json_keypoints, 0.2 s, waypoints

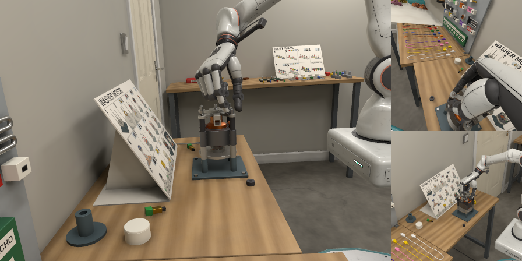R 508 24 997, -23 25 -94, 71 70 1, 9, tips 22 47 177, 21 93 180, 9 62 106, -14 57 94, -31 56 84. Base. Camera 600 870 1165, 2 -96 -27, -100 0 -6
{"arm": {"points": [535.7, -5.8, 1109.4, 497.2, 13.7, 996.4, 518.1, 34.4, 996.7], "thumb": [22.4, 46.9, 176.7], "index": [21.5, 93.2, 179.9], "middle": [8.9, 62.0, 105.8], "ring": [-14.0, 56.9, 93.6], "little": [-30.5, 55.6, 84.4]}, "base": [0.0, 0.0, 0.000]}

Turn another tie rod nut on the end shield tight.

{"arm": {"points": [540.1, -14.2, 1108.3, 502.2, 6.0, 995.6, 520.5, 24.0, 995.6], "thumb": [21.2, 46.7, 176.7], "index": [22.5, 85.2, 177.9], "middle": [8.9, 62.1, 105.4], "little": [-30.1, 55.6, 84.2]}, "base": [0.1, -0.2, -0.001]}
